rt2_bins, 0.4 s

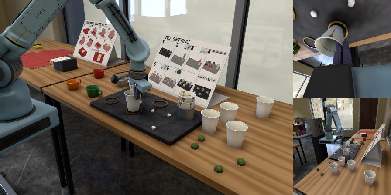R 405 -330 84, 6 11 -99, -40 -91 -13, 3. Base. Camera -364 -899 505, 76 51 -41, 56 -83 -1

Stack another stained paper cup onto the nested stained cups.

0 143 86 172 129 129 123 255 128 128 128
